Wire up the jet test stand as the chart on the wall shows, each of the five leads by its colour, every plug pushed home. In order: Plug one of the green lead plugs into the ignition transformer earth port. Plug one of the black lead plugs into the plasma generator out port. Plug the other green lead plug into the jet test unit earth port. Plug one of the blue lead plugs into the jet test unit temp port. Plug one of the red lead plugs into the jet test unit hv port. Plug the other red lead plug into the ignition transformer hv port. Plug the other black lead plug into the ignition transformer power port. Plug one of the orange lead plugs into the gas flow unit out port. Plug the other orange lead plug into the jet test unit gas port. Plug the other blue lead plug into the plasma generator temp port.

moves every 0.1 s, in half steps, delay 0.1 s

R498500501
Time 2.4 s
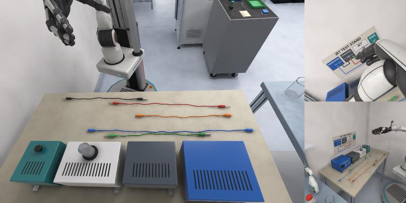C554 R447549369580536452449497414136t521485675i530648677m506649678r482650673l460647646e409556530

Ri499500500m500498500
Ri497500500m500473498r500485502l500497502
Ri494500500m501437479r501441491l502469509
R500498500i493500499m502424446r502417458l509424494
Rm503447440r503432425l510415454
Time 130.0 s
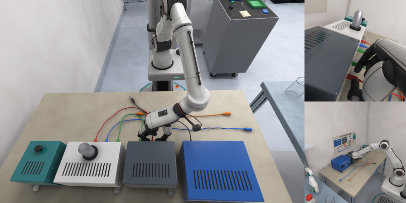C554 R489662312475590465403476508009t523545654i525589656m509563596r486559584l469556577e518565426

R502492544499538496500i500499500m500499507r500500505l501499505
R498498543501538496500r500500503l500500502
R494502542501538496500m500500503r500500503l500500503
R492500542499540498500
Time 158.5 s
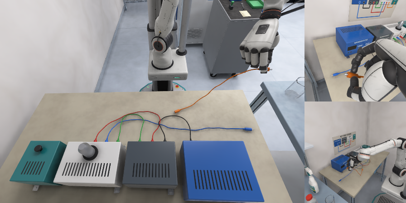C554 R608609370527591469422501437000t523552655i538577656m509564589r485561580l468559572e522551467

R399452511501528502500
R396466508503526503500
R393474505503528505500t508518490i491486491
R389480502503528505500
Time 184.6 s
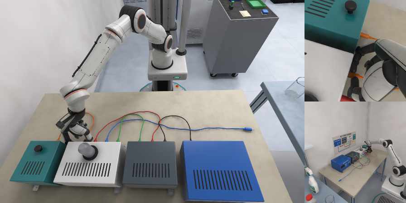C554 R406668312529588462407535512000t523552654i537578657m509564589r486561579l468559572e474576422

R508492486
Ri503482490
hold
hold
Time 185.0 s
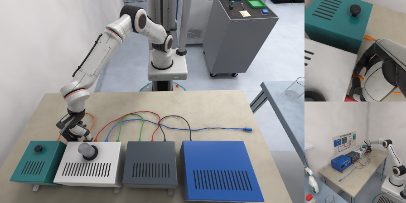C554 R406667310528588462406534508000t520553653i526580656m509564589r486561579l468559572e474576421

R504500499t506515493i504482489
R503498505
hold
Rt504516493i504482489
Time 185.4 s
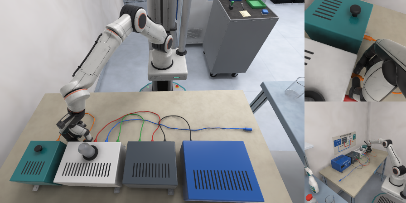C554 R406667311528588462406533508000t521552653i526580656m509564589r486561579l468559572e474575422

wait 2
Rt502509496i502489494
Rt500501500i500499500
R504498501t500499500i500501500
Rt500499500i500501500
Rt501498499i500501499
R501494502t501497500i500502500
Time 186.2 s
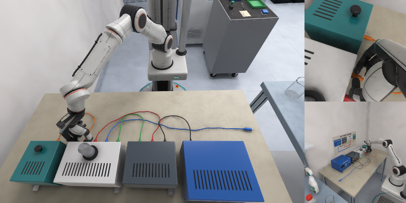C554 R406666311528588463406533508001t521550654i526582657m509564589r486561579l468559572e474575422

R503478511500498500500t501493501i499507500m500499505r500499502l500499502
R508460517499496502500t502496501i499507500m500499508r500497509l501497507
R528446518499490502500m500499508r500499507l501498505
R554442513501484504500t502500500i500501500m500500509r500499504l501498507
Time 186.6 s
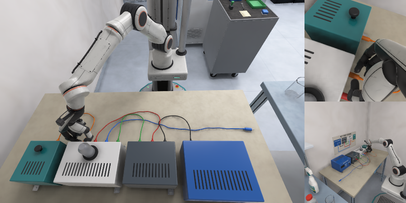C554 R408661313529588463406533505010t523545654i525589657m509563595r486558585l469557577e476571426

R582458511501482504500i500499500m500499508r500500503l501499506
R599478511501480504500m500498505
R609492512499478504500m500500503r500500503
R605494511499478504500r500500503l501500501
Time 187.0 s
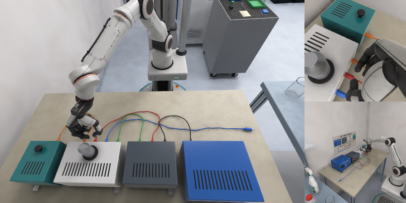C554 R426654315530590467405529492009t524545654i525589657m509561604r486558590l469556583e487562434

R607496512499476504500
R607498512499476504500m500500501r500499502
R609498512499478502500r500499502
R605498511499478502500
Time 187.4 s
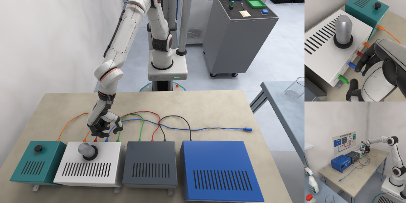C554 R450654318532591472406525475009t524545654i525589657m509562605r486558593l470556584e496557442

R605498511499478504500
R607498512499478504500
R607498512498476501500
R607498512498476501500
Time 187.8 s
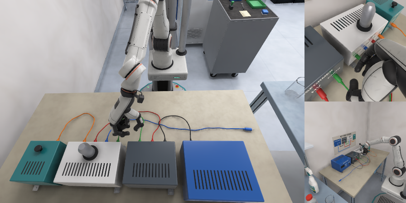C554 R473654320532592476411521460009t524545654i525589657m509562605r486557594l470556584e502553448

R607498512498478501500
R607498512498478501500
R607500512498476501500
R607498512498476501500
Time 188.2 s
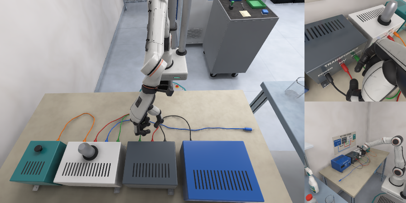C554 R497654322534592480418518445009t524545654i525589657m509562605r486557594l470556584e507552454

R607498512498476501500
R603498510498478501500
R605500511496478501500
R607500510496478501500
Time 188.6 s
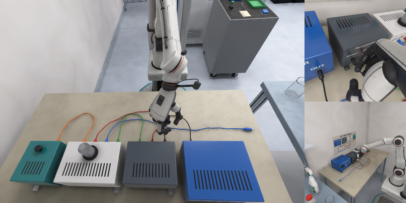C554 R520654325534593484428514432009t524545654i525589657m509562605r486557594l470556584e510551456

R606498509496478501500
R607498512496476501500
R605498511496476499500
R603498510496478499500
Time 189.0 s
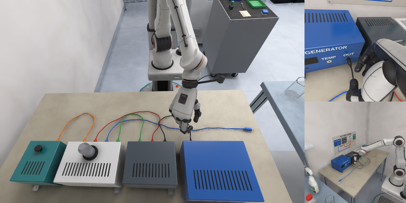C554 R544654327534593486441510420009t524545654i525589657m509562605r486557594l470556584e513551456

R607500510496478499500
R605500511496478501500
R605498511496476501500
R605498511496476499500
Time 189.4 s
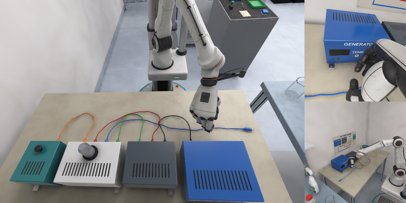C554 R568654329534593490454507411009t524545654i525589657m509562605r486557594l470556584e518552454

R606500509496478499500
R605508511494478498500
R601516510494478498500
R595528508494478498500
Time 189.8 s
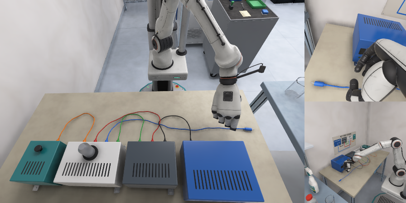C554 R591656332535593492470503405009t524545654i525589657m509562605r486557594l470556584e525555449

R581548508495478496500
R559562506497482497500
R532560503497488497500
R512546501497492497500
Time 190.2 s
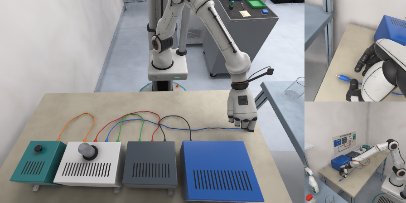C554 R607667333536593495484501401009t524545654i525589657m509562605r486557594l470556584e532559443

R498522501
hold
hold
hold
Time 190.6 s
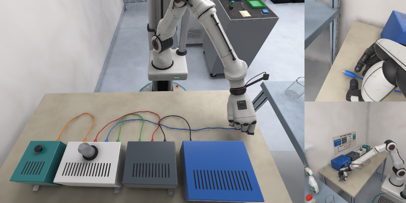C554 R608672333537593495487500401009t524545654i525589657m509562605r486557594l470556584e532559441

hold
hold
R496498501
hold
hold
R498496501
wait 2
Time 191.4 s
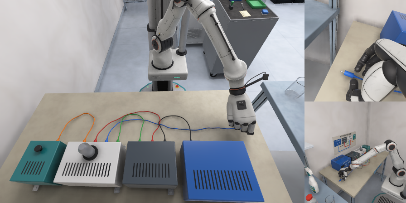C554 R608671333537593495487500401009t524545654i525589657m509562605r486557594l470556584e532559442

R503502497502500509500t500498500i500501500
R509508490503500518500
R515514485504500524500
R515516485503500526500
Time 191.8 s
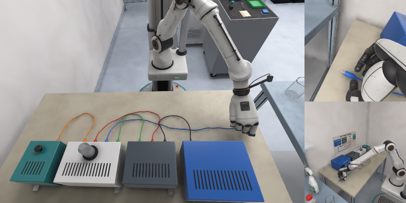C554 R609674331526596497486501401011t524543654i525590657m509562605r486557594l470556584e536562438

R512514489502500521500
R506514493502500515500
R503516497
R500516500
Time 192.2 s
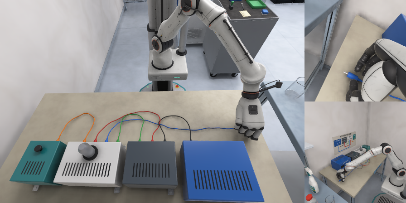C554 R610678329515599499486501401012t524543654i525590657m509562605r486557594l470556584e542567434

R499510502498500499500
hold
hold
hold
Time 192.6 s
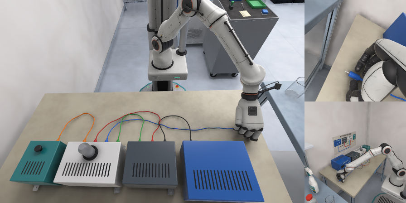C554 R611679329515599498486500401011t524543654i525590656m509562605r486557594l470556584e542567434

Rt500506500i500495500
hold
hold
Ri500496500
Ri500496501
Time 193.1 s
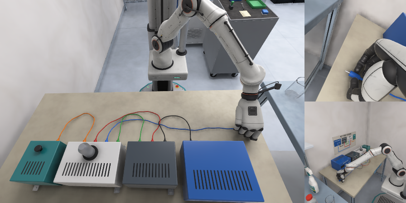C554 R611679329515599498487500401003t524549654i525585656m509562605r486557594l470556584e542567434

Rt500501501i500496501
Rt500503500i500500501
Rt500500499i500499499
Rt501501498i501497498m500500496r500500496l500500497
